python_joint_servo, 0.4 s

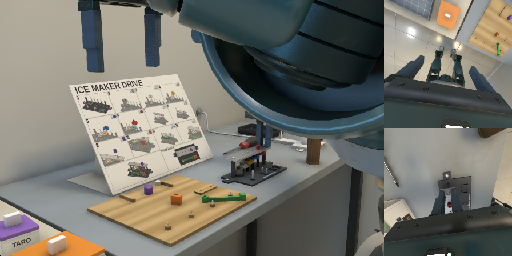R joints 88 77 -113 63 -79 68 -101, 401 -625 923, 1 0 -100, -100 9 -1, 15. L joints 113 29 -84 112 -65 98 -94, 346 65 1199, 0 0 -100, 0 -100 0, 110. Torso joints 474. Base. Camera -16 507 1226, 50 -84 -21, -86 -51 -1
right.servo_j([1.543, 1.351, -1.971, 1.105, -1.376, 1.180, -1.761])
right.gripper.move(0.015)
left.servo_j([1.967, 0.499, -1.466, 1.956, -1.133, 1.703, -1.635])
left.gripper.move(0.110)
torso.move(0.474)
base.move(0.000, 0.000, 0.000)

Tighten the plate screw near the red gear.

right.servo_j([1.492, 1.351, -1.901, 1.101, -1.396, 1.196, -2.667])
